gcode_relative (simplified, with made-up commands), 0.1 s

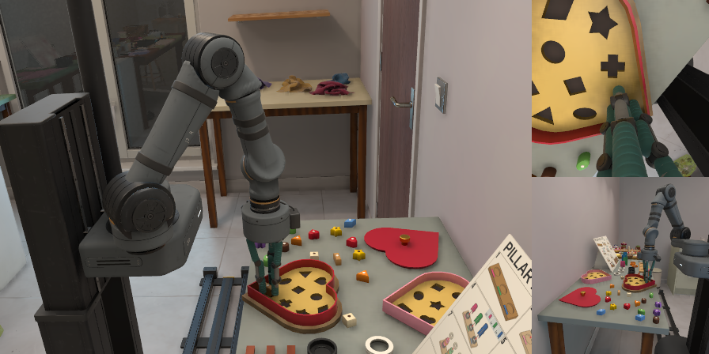R 322 4 38, -1 0 -100, -26 -97 0, 18. Base. Camera 404 -950 696, -7 92 -38, 100 5 -6

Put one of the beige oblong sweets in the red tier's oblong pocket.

G91 G1 X-0.1 Y-0.1 Z-2.2 A0.0 B0.0 C0.0 S14.5
